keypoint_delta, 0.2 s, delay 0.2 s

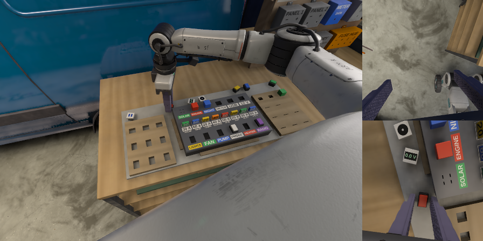R -47 472 423, 0 100 0, -10 0 -99, 31. L -484 229 -14, 0 100 0, 77 0 64, 128. Base. Head -28 53. Camera 504, 0 80 59, 100 0 0

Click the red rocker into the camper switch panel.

R500493500497500469503500531 B500500500 E500500
